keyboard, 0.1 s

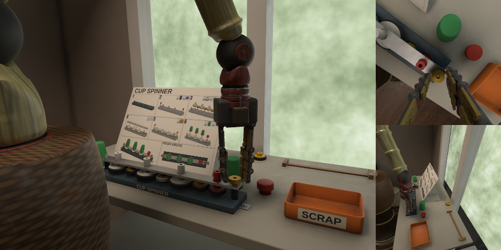R 103 252 610, 0 100 0, 99 0 13, 36. Camera 338, -1 21 98, 100 4 0

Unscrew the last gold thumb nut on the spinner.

> e13
